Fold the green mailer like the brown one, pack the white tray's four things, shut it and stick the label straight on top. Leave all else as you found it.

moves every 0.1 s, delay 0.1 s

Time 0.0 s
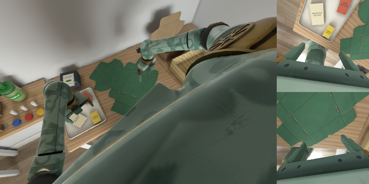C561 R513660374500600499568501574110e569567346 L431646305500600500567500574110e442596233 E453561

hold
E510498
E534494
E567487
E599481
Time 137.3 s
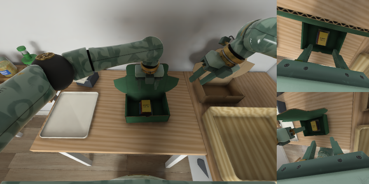C552 R558588336461591512592538513045e628542276 L512610346500600507600500499047e446551310 E500552

R489493499512479503500 L477508486504523500469
R488492499514476504500 L474510485505526501500
R487492499515476505500 L473511484506527501500
R488493500515476505500 L474511484506527500500
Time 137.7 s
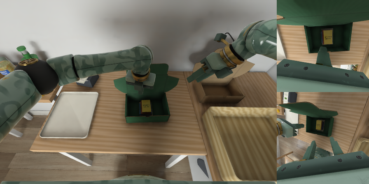C552 R554585336451586515580537547045e629544274 L502614341503599514594502465000e431556308 E500552

R488494500515475504500 L474510484505527500500
R488494501515475504500 L473511484505527501500
R488494503515476505500 L474511485505527501500
R486495507514476505500 L477512487505527501500
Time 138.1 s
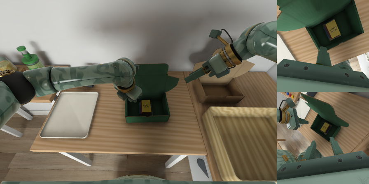C552 R548582337440579513554527580045e628548275 L490619334509598520572507431000e414561301 E500552

R483496513514476504500 L481514489506527500500
R477498528514477504500 L488518494506528500500
R473501541513478504500 L494521498505528501500
R474502545512480504500 L500523502505527501500
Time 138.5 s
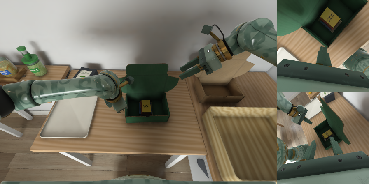C552 R540581346431572506520512597045e618554287 L484626331518596523538515409000e406566295 E500552

R478503540511483504500 L504523504506525500500
R484502528508488502500 L504518503505519500500
R490501517506493501500 L502511501503513500500
R496499508 L501504500
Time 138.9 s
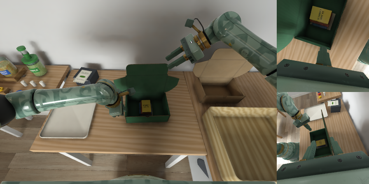C552 R531582360427568499497499600045e603556297 L485635332524594523507521403000e406570292 E500552

R499500502501500500500
hold
hold
R497502500500500500487 L500504501
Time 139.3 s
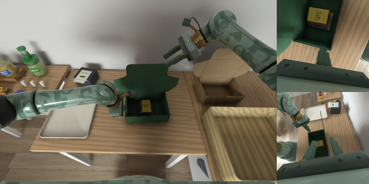C552 R530582362427568499496497600045e603556298 L485635332525594522504522403000e406570292 E500552

R492506500 L501508501501500500500
R486513501499500500500 L501510501
R481517501499500499484 L501511500
R479518500 L500510500
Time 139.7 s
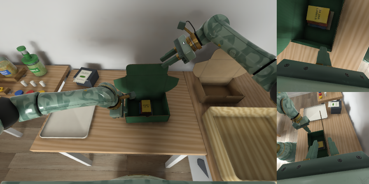C552 R525587362427568498496498600016e599558299 L485639332525594523504523403000e407573292 E500552

R482516500 L500508500
R487513500 L499508500
R490509501
hold
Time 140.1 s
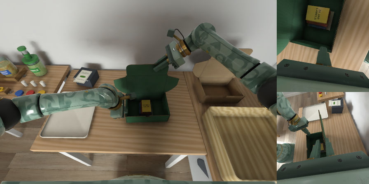C552 R519593362427569498496498600016e594561300 L486640333526594523504523403000e407573292 E500552

hold
hold
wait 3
R499500502
hold
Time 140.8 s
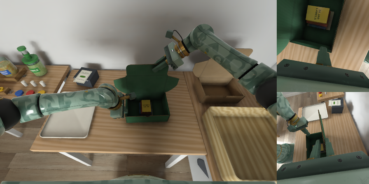C552 R518593362427569498496498600016e594561301 L486640333526594523504523403000e407573292 E500552

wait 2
R501500501500500500494 L499509500
L499510500
R500500499504500501500
R500501497510500501500
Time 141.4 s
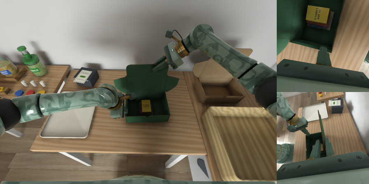C552 R518593363427569499496497600016e595562300 L486640333526594523504523403000e407573292 E500552

R500503494519500501500
R501504492526500501497
R501503491529500501500
R501504492530500501497
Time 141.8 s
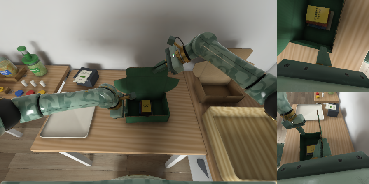C552 R518594359426564519496467594006e605569291 L486640333526594523504523403000e407573292 E500552

R500506493531500501500
R500506495531500502500
R500507496531499501500
R499507497531499501500
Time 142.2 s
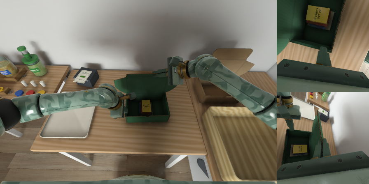C552 R519597356425548545497429570003e610580277 L486640333526594524504523403000e407573292 E500552

R499508499530500501504
R499509500531500501500
R499509501531499501500
R499510502530499501500
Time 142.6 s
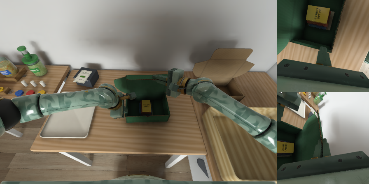C552 R518601355424522561499405532003e611586268 L486640333526594524505523403000e407573292 E500552

R500510505530500501500
R501510506531501501500
R500509507531500501500
R499509507530500501500 L498510499
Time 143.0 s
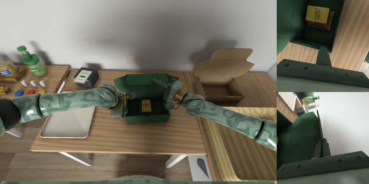C552 R519606356424491564500401487003e608584274 L486640333526594524504523403000e407573292 E500552

R499508507529500501500
R500507507526500502500
R500504506519501502500
R500501504510501501500
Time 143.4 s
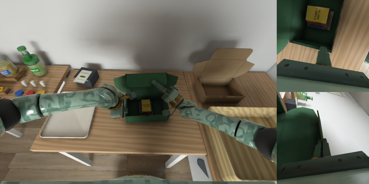C552 R518610358424466555502413450003e596590279 L486640333526594524505524403000e407573292 E500552

R501499501503501501500
R501497500497501501500
R501493498488501500500
R501490495480501500500
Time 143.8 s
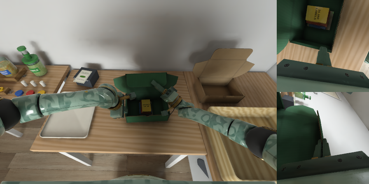C552 R518610358424466556502413450003e598589277 L486640333526594524504523403000e407573292 E500552

R502488492474500500500e532485487
R502487492472500500500e530484488
R501487493471500500500e523488489
R500488495471500500500
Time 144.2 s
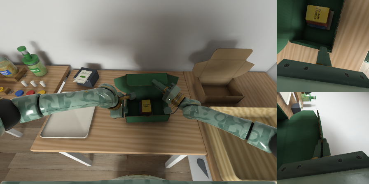C552 R519606355425493565500401488003e610584272 L486640333526594523504523403000e407573292 E500552

R499488495471499500500
R499489495473499500500
R500491496479500500500
R500494498487500500500
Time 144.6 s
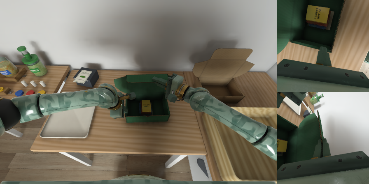C552 R519601354424521562498405531003e608590265 L485640333526594524504523403000e407573292 E500552

R500497499494500501500
hold
hold
R499499501500500500500
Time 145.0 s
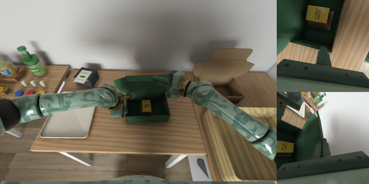C552 R519600353424526560499408539003e608590266 L486640333526594524504523403000e407573292 E500552

hold
hold
R500500500501500500524
hold
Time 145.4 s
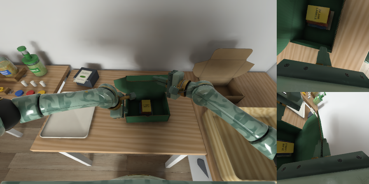C552 R519600353425527560499408539004e608590266 L486640333526594524504523403000e407573292 E500552

hold
R500500501
R501500500
R505498497499499500500
